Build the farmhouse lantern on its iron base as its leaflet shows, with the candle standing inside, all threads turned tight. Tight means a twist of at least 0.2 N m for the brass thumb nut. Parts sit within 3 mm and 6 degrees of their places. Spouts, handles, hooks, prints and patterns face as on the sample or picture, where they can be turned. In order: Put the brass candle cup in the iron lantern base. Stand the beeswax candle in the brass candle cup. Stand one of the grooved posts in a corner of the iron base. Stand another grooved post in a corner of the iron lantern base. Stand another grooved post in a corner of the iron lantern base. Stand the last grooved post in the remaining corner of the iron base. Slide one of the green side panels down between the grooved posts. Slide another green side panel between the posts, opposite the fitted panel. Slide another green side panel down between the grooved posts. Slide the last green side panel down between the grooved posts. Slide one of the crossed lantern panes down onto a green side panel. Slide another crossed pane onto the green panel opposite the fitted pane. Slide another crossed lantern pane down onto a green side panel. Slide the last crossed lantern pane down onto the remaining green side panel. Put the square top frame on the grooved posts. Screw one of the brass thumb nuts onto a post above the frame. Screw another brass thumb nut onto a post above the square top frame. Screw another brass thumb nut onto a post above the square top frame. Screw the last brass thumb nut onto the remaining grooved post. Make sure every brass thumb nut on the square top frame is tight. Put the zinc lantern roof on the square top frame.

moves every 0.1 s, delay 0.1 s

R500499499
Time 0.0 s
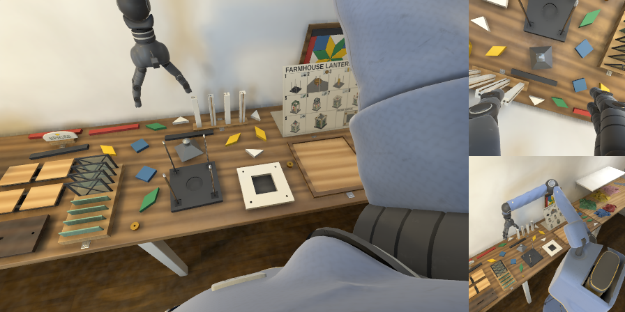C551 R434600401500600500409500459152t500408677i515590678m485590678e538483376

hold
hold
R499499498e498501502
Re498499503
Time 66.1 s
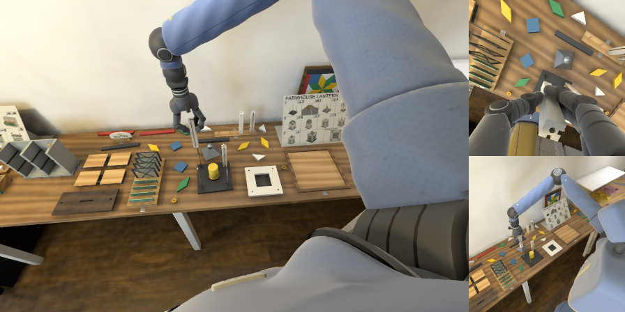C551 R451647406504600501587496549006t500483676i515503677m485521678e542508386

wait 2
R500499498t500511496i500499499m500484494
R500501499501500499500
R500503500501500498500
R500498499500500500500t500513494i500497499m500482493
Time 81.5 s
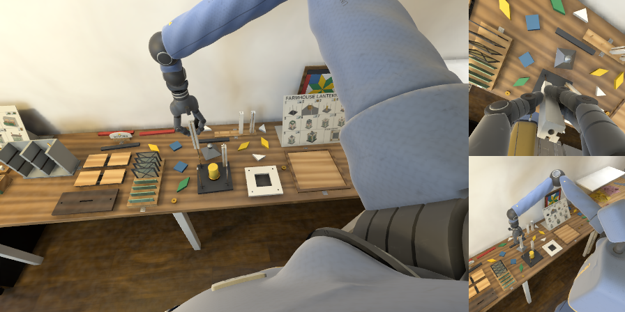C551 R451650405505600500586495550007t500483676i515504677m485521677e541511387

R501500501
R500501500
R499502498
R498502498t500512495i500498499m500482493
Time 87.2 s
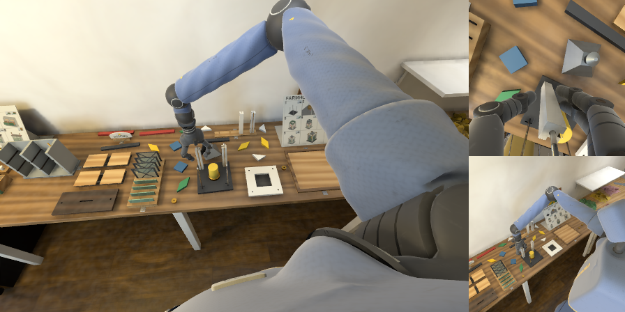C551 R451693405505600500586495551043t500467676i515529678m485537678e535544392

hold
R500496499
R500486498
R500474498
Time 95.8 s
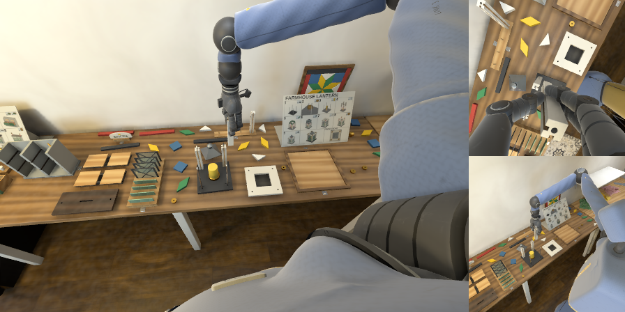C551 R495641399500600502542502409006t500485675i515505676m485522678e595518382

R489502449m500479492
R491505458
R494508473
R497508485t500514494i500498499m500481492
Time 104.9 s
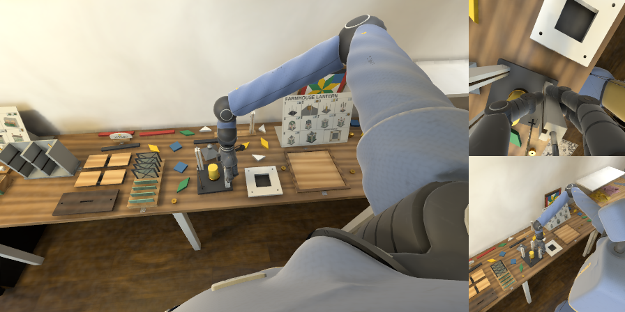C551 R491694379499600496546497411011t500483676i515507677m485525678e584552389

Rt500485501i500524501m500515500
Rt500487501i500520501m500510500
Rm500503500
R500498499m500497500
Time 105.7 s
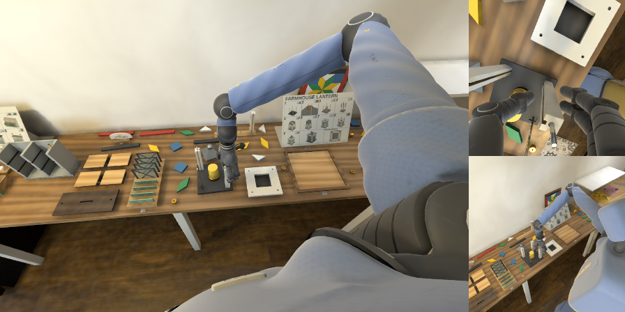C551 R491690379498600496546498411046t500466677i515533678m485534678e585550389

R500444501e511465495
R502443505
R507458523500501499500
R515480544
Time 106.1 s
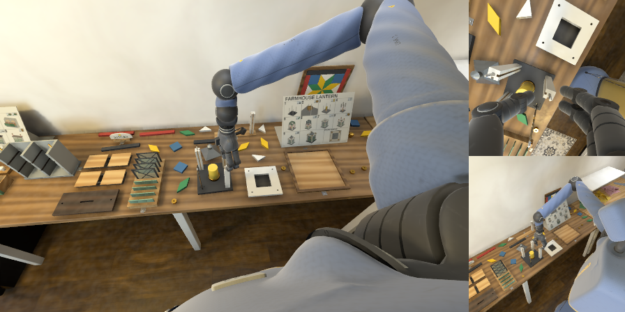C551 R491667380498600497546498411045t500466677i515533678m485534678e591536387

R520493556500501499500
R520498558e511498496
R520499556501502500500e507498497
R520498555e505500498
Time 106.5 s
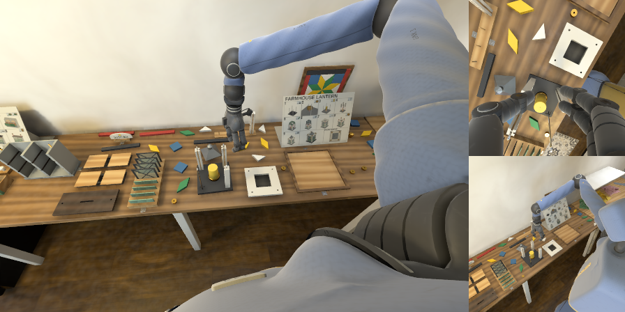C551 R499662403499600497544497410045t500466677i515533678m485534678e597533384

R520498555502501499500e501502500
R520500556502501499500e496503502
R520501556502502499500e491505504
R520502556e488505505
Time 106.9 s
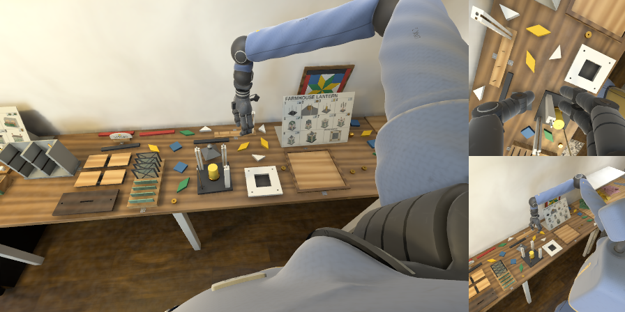C551 R508662428499600497542498409045t500466677i515533678m485534678e597533384

R520503556502501499500e484505506
R520503556
R519503554502501499500
R519502553503502500500
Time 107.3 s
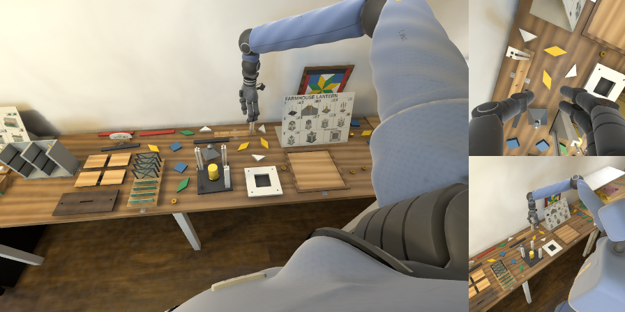C551 R517664453500600498541498409045t500466677i515533678m485534678e591534386

R517504548
R515508542502501499500
R509512528
R504517512
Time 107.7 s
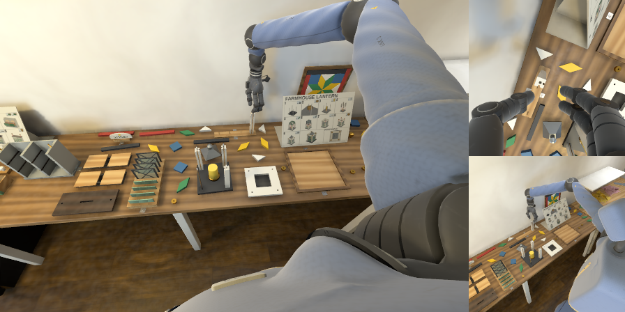C551 R524666473499600499539499408045t500466677i515533678m485534678e580539389

R501512502
hold
hold
hold
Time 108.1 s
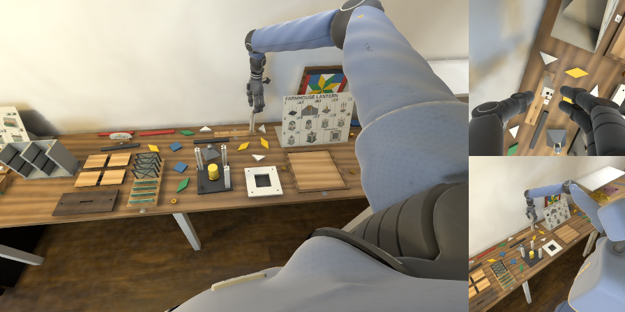C551 R526672479500600500539500408045t500466677i515533678m485534678e578543390

hold
R499499499500505500500
R499499499500509500500
R500499498501513500500
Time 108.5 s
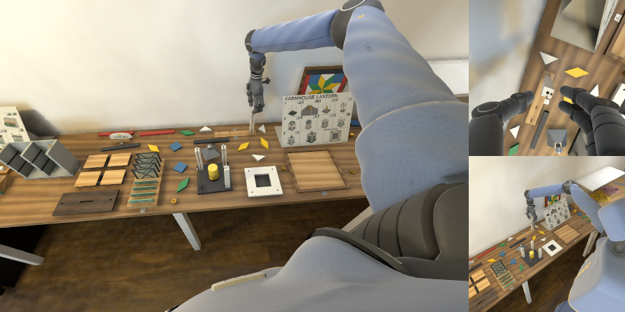C551 R526672479500600500536500407045t500466677i515533678m485534678e578543390

R500498498501516500500
R499498497500518500500e495506502
R499499498500519500500
R498499498500518500500
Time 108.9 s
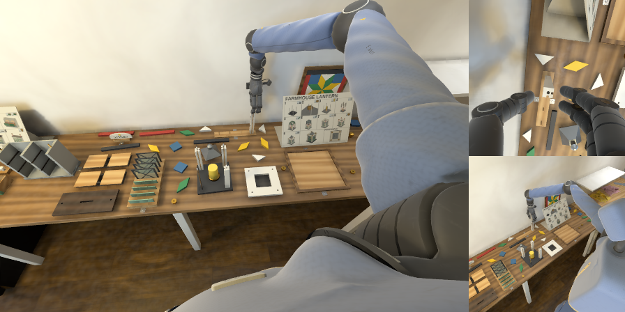C551 R526672479500600500513500401045t500466677i515533678m485534678e579544390

R499499498500518500500
R499498498500519500500
R499498498500519500500
R499499498500518500500
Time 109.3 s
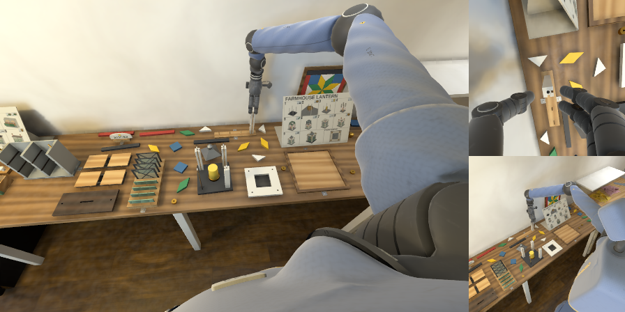C551 R525672479500600500485500401045t500466677i515533678m485534678e580547390

R499499497500518500500
R499499497500518500500
R499498498500518500500
R499498498500518500500
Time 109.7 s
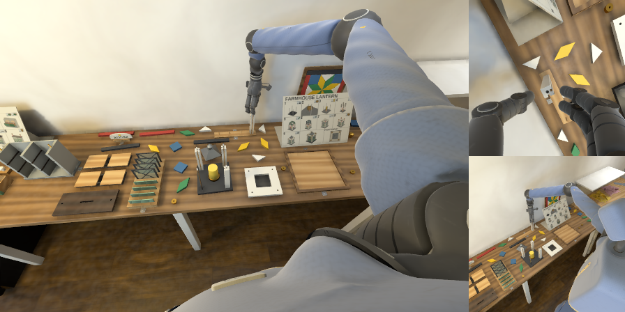C551 R525672478500600500458500409045t500466677i515533678m485534678e580550390

R499498498500518500500
R500499498500519500500
R499499498500519500500
R500499498500518499500
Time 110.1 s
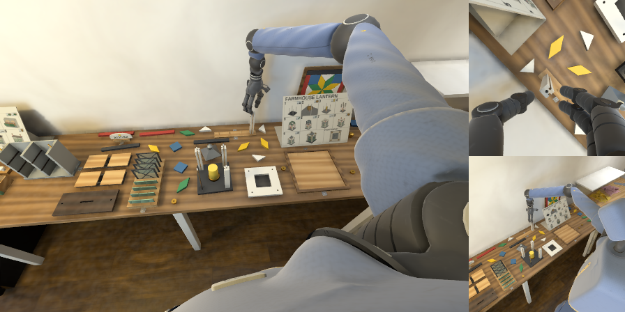C551 R525673478500600500434500425045t500466677i515533678m485534678e581552390

R499498498500518500500
R499498498501518500500e496506501
R499499498501518500500e494501502
R499498498500518500500e490497503
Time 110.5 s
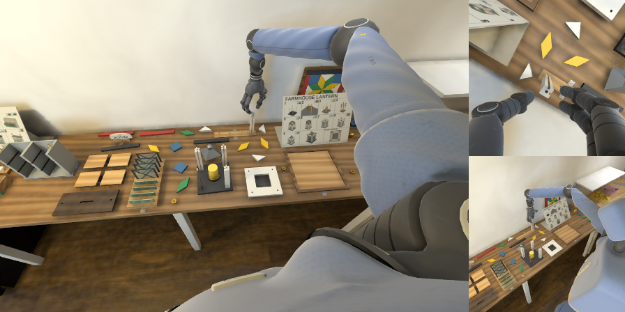C551 R525673478500600500415500447045t500466677i515533678m485534678e582554389

R499498498500519500500
R499498498500519500500
R500499498500518500500
R500499498500518500500e493503500
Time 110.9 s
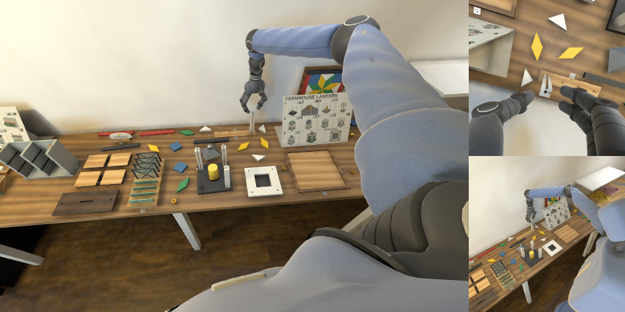C551 R525672478500600500405500469045t500466677i515533678m485534678e581553390

R500499498500518500500e491497501
R499498498500518500500
R498498498500518500500
R499499498500519500500
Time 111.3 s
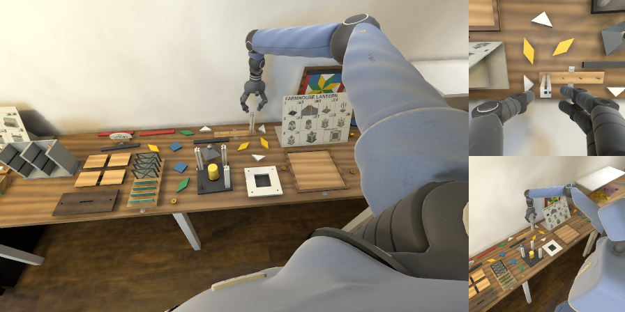C551 R524673478500600500400500497045t500466677i515533678m485534678e581552390

R499498498500519500500
R500499497500518500500e493501502
R499499498501518500500e493496502
R499498498501518500500
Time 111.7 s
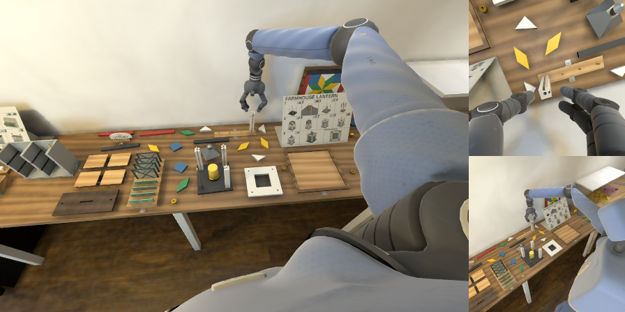C551 R524673478500600500403500526045t500466677i515533678m485534678e581554390

R499499497500518500500
R499499498500518500500
R499499498500518500500
R500500498500519500500e492501502
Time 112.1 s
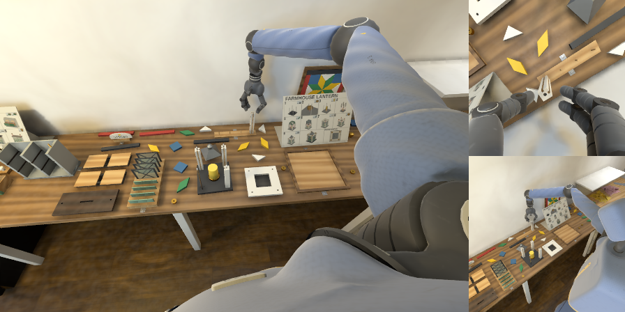C551 R524673478500600500416500554045t500466677i515533678m485534678e581554390

R499500498500519500500
R499498498500518500500e492503502
R499500498500518500500
R499500498500518500500
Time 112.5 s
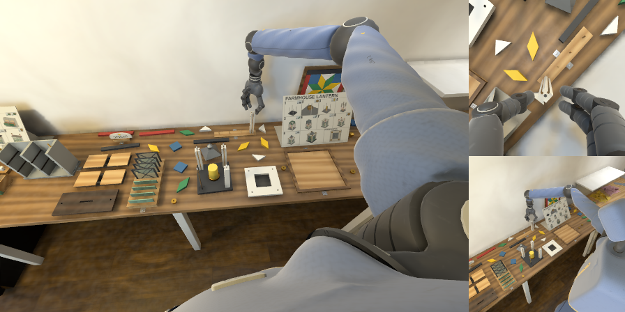C551 R524674478500600500435500576045t500466677i515533678m485534678e581553390

R499503498500518500500
R500510498500515500500
R499518498501511500500
R499530498501506500500
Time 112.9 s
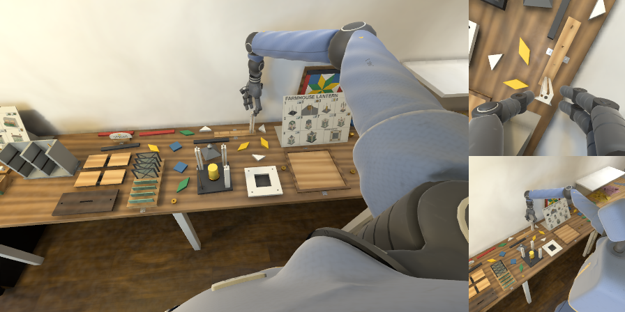C551 R524676478500600500457500590045t500466677i515533678m485534678e580557390

R499537498
R499533498e483521502
R500523498
R500511498
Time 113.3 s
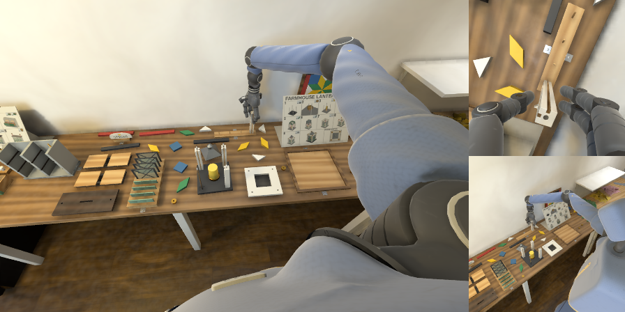C551 R524692478500600500462500593045t500466677i515533678m485534678e577566390

hold
hold
hold
hold
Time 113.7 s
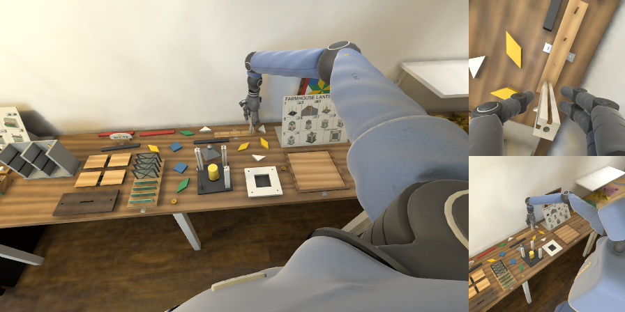C551 R524695478500600500462500593045t500466677i515533678m485534678e577568390

Rt500505500i500495500m500496500
hold
Rt500505500i500495500m500496500
Rt500505500i500495500m500496500
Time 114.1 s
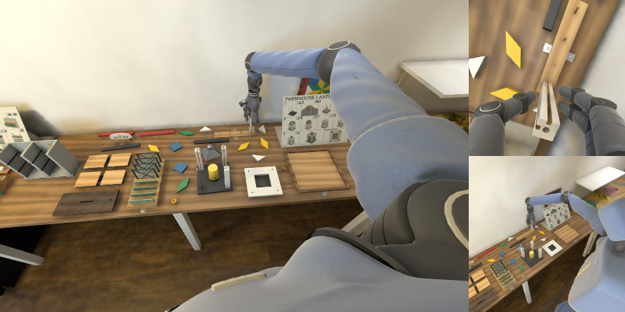C551 R524696478500600500462499592038t500470677i515529678m485530678e577568390

Rt500505500i500495500m500496500
Rt500505500i500495500m500496500
Rt500505500i500495500m500496500
Rt500505500i500495500m500496500
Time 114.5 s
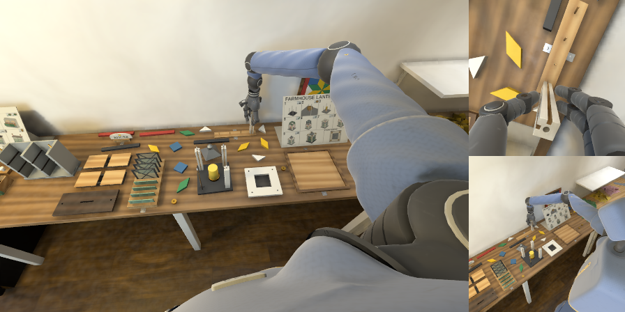C551 R524695478500600500462499592028t500475677i515524678m485526678e577568390

Rt500505500i500495500m500496500
Rt500505500i500495500m500496500
Rt500505500i500495500m500496500
Rt500499500i500495500m500501500
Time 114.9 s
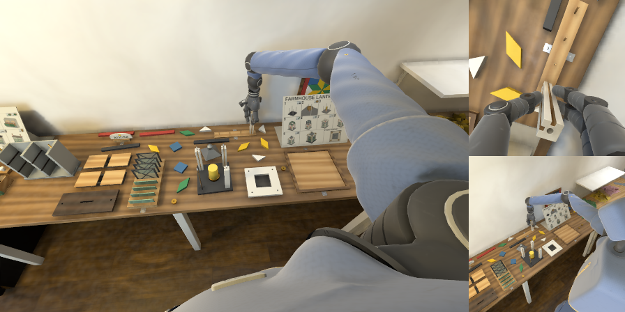C551 R524695478500600500462499592016t500481677i515518678m485522678e577568390

Ri500495500
Ri500495500
Ri500495500
Ri500495500
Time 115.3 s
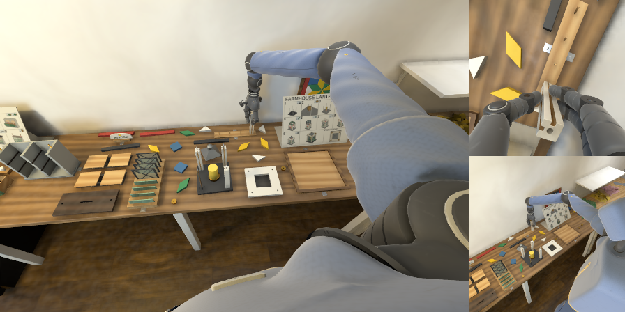C551 R524695478500600500462499592015t500480677i515512678m485523678e577568390

Rt500504499i500498499m500497500
Rt500512496i500493497m500492498
Rt500502500i500498500m500499500
Rt500505498i500496499m500494498
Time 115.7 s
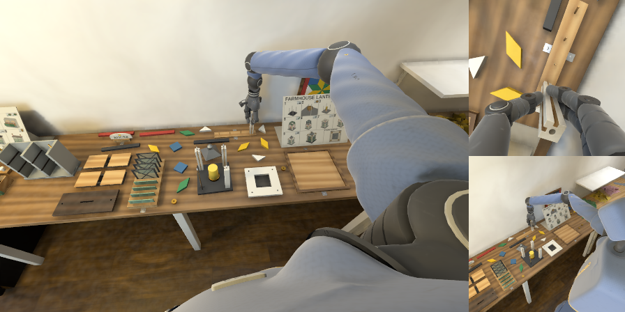C551 R524695478500600500462499592009t500483676i515506677m485523678e577568390

Rt500511495i500492497m500488496
Rt500517492i500488494m500483494
R500492498i500491496
R499481498t500516493m500482494
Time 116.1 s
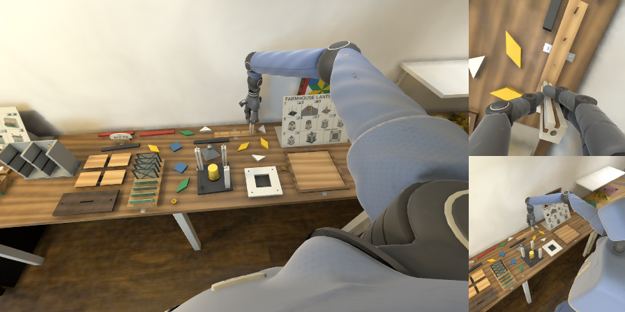C551 R524695478500600500462499592004t500485675i515501675m485523678e577568390

R496471493500495500500t500511496i500499500m500486495
R491465485499487500500t500510496
R485463476499479499500
R481464470500472499500t500512495i500497499m500484495e509475499
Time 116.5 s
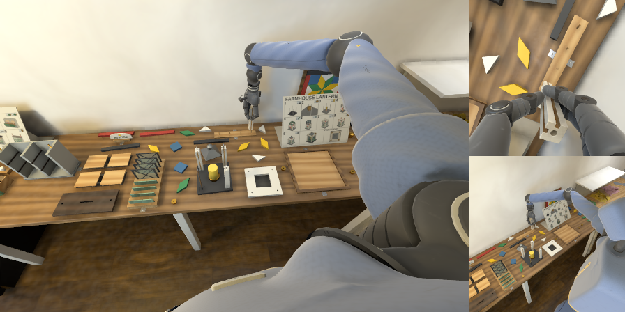C551 R521683474500600501450499587005t500485675i515501676m485523678e581562389

R479466467500468500500t500514494i500496498m500483494e509473499
R479467466499467500500t500516493i500494497m500481493
R479468466499467500500
R478470465499467499500
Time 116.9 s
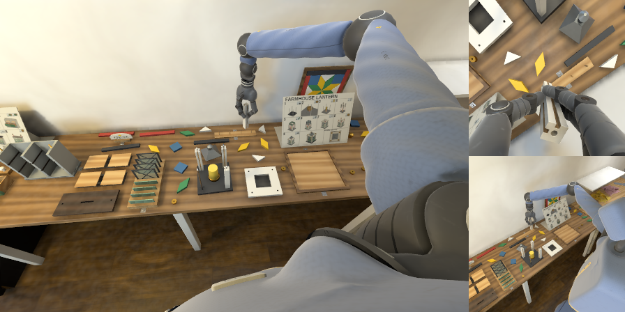C551 R512669460500600502416499553004t500485675i515501675m485523678e588549388

R478468466499467499500
R478468466498467500500e497477499
R478469465498467500500e493471499
R478469465499467499500e491465498
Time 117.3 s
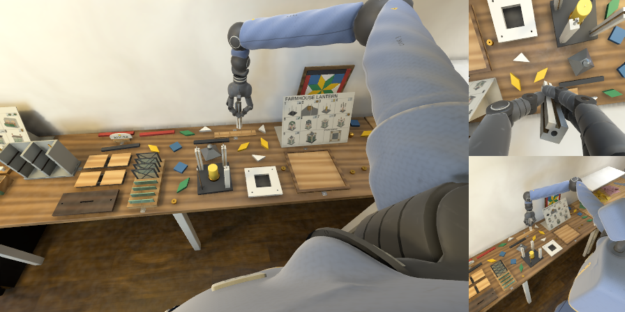C551 R503655445500600501400500506004t500485675i515501675m485523678e590539387

R477471464499467500500e492471498
R476476463499467500500e492480499
R476483462499467499500e491486500
R475487461499468499500e488488501
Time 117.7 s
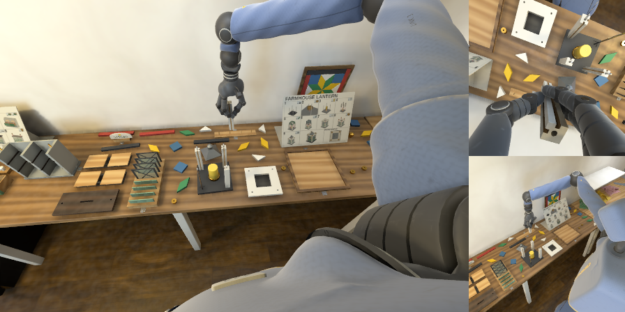C551 R494644430500600502410501457004t500485675i515501675m485523678e588526386

R474492459499468500500e485492502
R473495458499467500500e485492502
R473498457499467500500e482495503
R473499457499468500500e480495503
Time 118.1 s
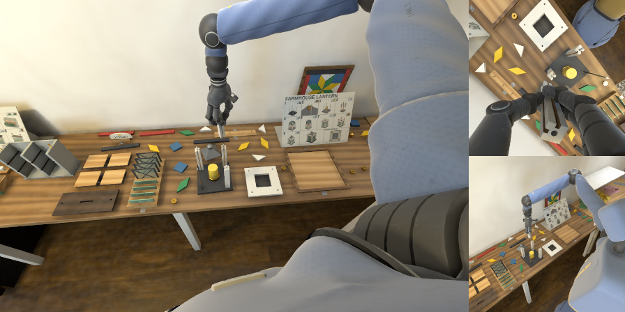C551 R483642412500600501442501419004t500485675i515501675m485523678e582520386

R473499457499468500500e478494503
R473499457499467500500
R472499458500467500500i500495498m500480492
R473499458500468500500
